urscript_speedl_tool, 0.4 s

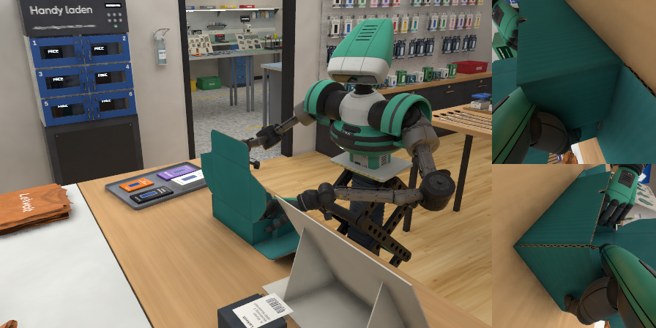R -62 664 1377, -52 77 -36, 56 -1 -83, 18, tips 13 33 122, 21 68 125, 4 65 124, -12 64 121, -28 66 110. L 54 666 1168, -68 57 -47, 58 1 -82, 0, tips 10 -39 123, 21 -52 124, 4 -51 125, -13 -51 122, -28 -51 109. Base. Camera 706, -1 35 94, 100 2 0

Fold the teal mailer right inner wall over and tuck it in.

speedl(in_tool([0.015, 0.001, 0.017, 0.00, 0.00, 0.00]), a=5) # right
rq_move(255) # right
set_thumb([0.000, 0.014, -0.008]) # right
set_index([-0.001, -0.008, -0.004]) # right
set_middle([-0.001, -0.008, -0.002]) # right
set_ring([0.000, -0.004, 0.000]) # right
set_little([0.000, 0.000, 0.000]) # right
speedl(in_tool([0.000, 0.000, 0.000, 0.00, 0.00, 0.00]), a=5) # left
rq_move(254) # left
set_thumb([0.000, 0.000, 0.000]) # left
set_index([0.000, 0.000, 0.000]) # left
set_middle([0.000, 0.000, 0.000]) # left
set_ring([0.000, 0.000, 0.000]) # left
set_little([0.000, 0.000, 0.000]) # left
set_base([0.000, 0.000, 0.000])
